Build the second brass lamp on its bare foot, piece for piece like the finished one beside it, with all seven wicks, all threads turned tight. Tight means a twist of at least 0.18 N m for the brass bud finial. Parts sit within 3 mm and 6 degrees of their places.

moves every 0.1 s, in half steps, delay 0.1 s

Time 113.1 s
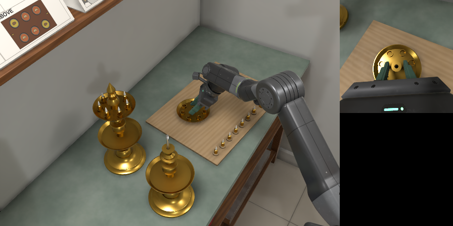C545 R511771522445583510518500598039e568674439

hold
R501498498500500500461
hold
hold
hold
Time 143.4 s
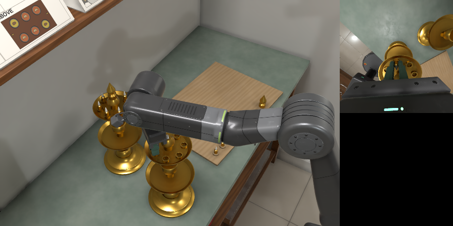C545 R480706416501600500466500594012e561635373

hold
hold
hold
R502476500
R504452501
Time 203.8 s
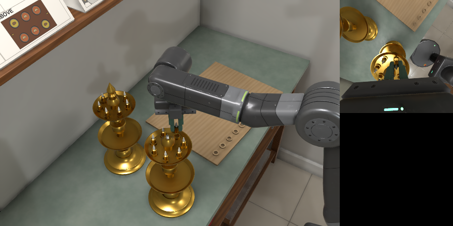C545 R496700431500600500600500499012e570631377

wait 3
R502500500
hold
hold
R504498499
hold
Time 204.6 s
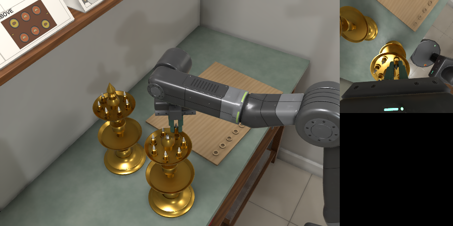C545 R496700431500600500600500500012e570631377

R502498500
R502504500
R503514497
R503518497
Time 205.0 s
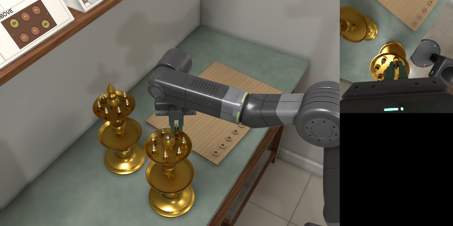C545 R496701431500600500600500500012e570631377

R501514498
R502512500
R502512500
R502508500500500500510
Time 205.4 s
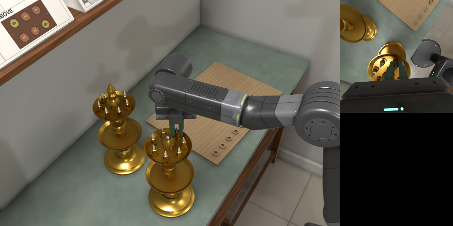C545 R496705431500600500600500500012e570631377

R501502498
hold
hold
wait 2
R502474500
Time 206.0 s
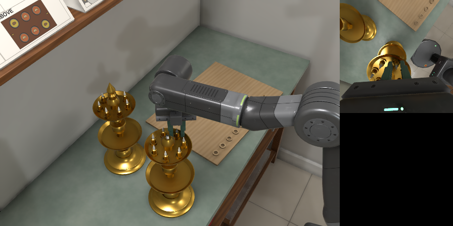C545 R496706431500600500600500500022e570631377

R502448500
R505434503
R506436509500498500500
R515460527500496500500
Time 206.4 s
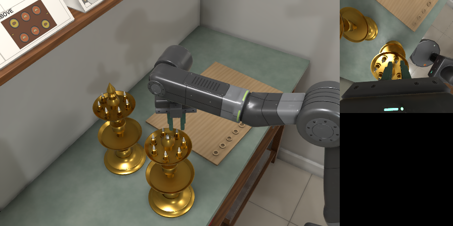C545 R496696431500600500600500500022e571631377

R526490547500494500503
R534516561500492500500
R538534569500492500504
R542546576500492500500
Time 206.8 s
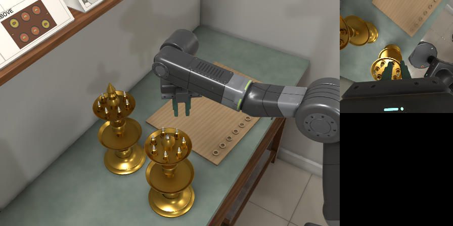C545 R501693441500600500600500504022e571632381

R546550581500490500505
R552550582502488500500
R555548579502488500500
R558548574500490500500
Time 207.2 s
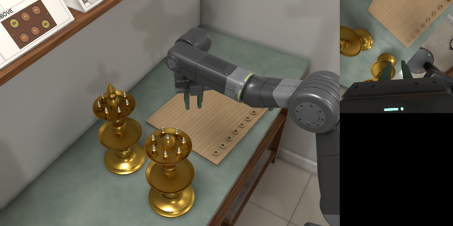C545 R511704459500600500599500512027e571634390

R562550571500490500503
R567550568502490500500
R570548565502490500500
R574546562502488500500
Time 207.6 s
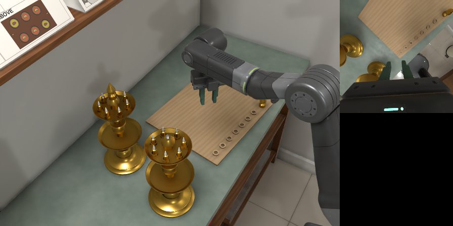C545 R525716475500600499598500520030e573637399

R574548562502488500500
R573548560500490500500
R575548559500490500505
R575546559502490500500
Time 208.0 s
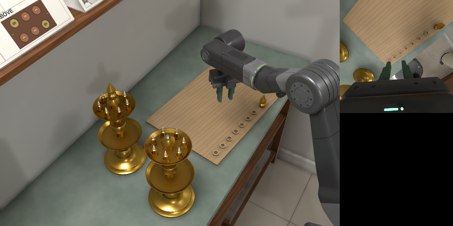C545 R541727490500600499596500528030e576641409

R575546559502488500500
R575546559502488500500
R575546559502490500507
R575548559500490500500
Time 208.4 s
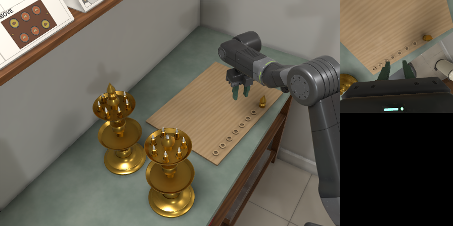C545 R558738504500600500593500537035e581647420

R576548561500490500500
R573548560502490500500
R570546556502488500500
R562540548502490500500
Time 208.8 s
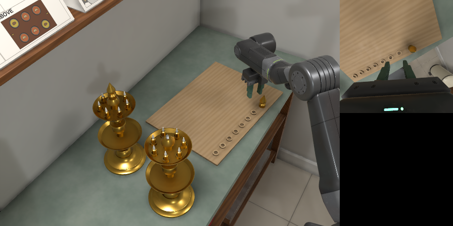C545 R574749518500600500590500544037e586656432

R549534539502494500503
R531534523500496500500
R515532511
R507518502
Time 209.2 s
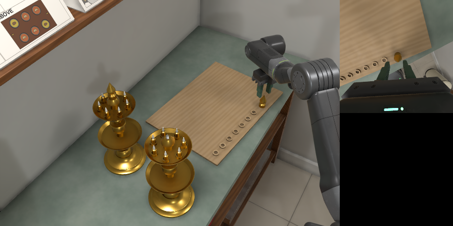C545 R585758527500600499587500549037e590664441

hold
hold
R500498498
hold
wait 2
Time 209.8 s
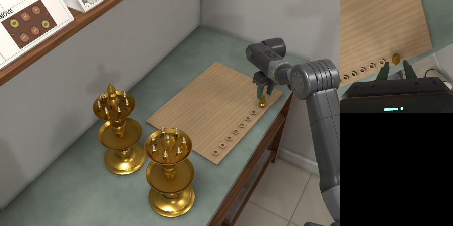C545 R586761527500600500587500549040e590666442

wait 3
R499496496
hold
R501498498
hold
R501502498
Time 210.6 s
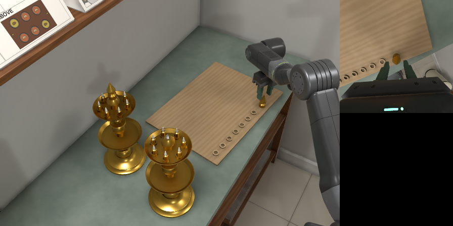C545 R586760527500600500587500549040e590665442

R500518498
R500536498
R501546498
R501544498
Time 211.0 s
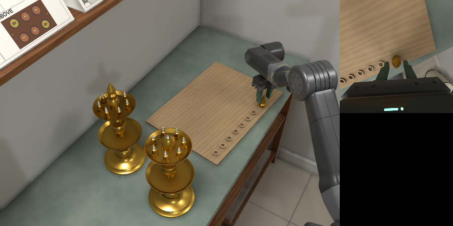C545 R585765527500600500587500549040e590667443

R501532498
R501518498
R501508498
hold
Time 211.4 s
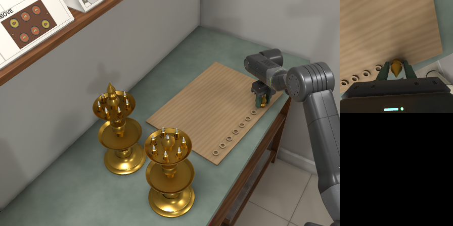C545 R586773527500600500587500549040e590670445

hold
R500498498500500500460
hold
hold
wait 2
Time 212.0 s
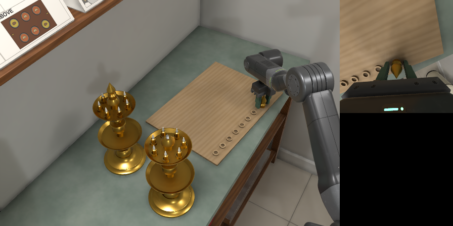C545 R585773527500600499587500549034e589671445

hold
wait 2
R501478498
R501458496
R498444492502498501500
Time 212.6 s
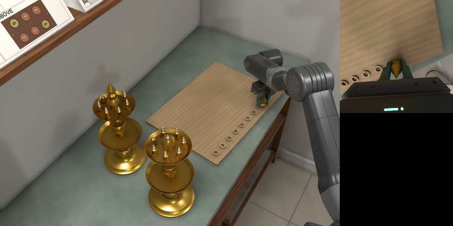C545 R585772527500600499587500549028e590670445

R491440488502494501500
R479444474500488500500
R467452461498482500500
R456450447500476500500
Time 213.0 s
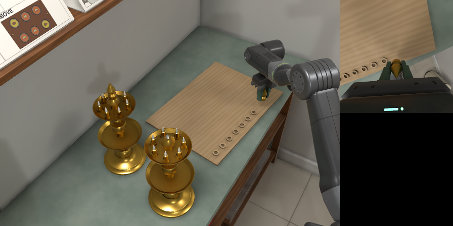C545 R583760524500600500584500554028e589663439

R447444437500472500500
R441440432500470500500
R441442432500470500500
R441442432500470500500
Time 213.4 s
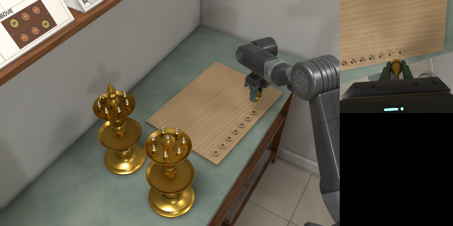C545 R571748512500600500572500570028e585652428

R441442432498470500500
R441442432498470500500
R441442432500470500500
R443440432500470500500
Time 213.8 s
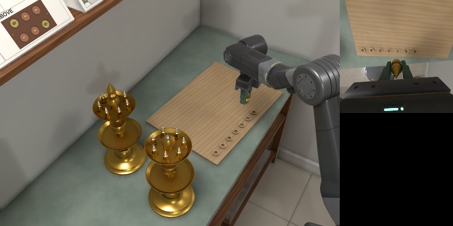C545 R558736497500600500553500585028e582642414

R443442432500470500500
R441442432498470500500
R441442432498470500500
R441442432500470500500
